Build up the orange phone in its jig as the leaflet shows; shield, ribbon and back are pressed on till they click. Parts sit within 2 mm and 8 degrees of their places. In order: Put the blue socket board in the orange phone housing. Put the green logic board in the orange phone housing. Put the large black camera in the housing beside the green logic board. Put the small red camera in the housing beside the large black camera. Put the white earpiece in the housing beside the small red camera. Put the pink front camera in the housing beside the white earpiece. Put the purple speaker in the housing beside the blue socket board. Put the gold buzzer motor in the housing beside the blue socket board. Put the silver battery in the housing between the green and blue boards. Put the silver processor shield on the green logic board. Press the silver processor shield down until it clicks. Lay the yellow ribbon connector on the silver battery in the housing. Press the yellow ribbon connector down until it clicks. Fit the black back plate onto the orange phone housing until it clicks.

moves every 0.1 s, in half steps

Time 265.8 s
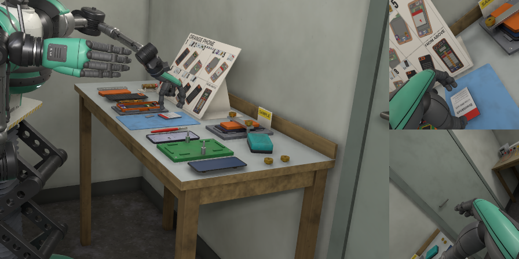C518 R455551519559519578581490442096t515488623i521606624m504606625r487607622l472604602e389623526 L485625693501600501420501440061t515491624i523415625m506415625r490460566l479461560e402560735

L498536501
L498540501
L500526500
L500514500
hold
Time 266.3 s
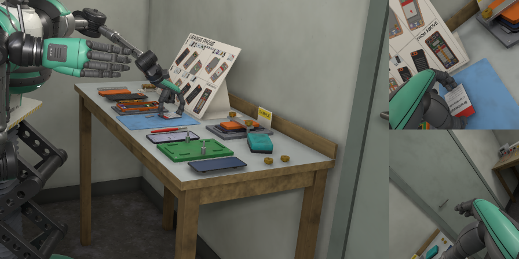C518 R455551519559519578581490442096t515488623i521606624m504606625r487607622l472604602e389623526 L485632693500600500420500441061t515491624i523415625m506416625r490460566l479461560e403561734

hold
L500504500498500501500
Lt500494500m500505500
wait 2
Lt500495500
Lt500495500m500505500
hold
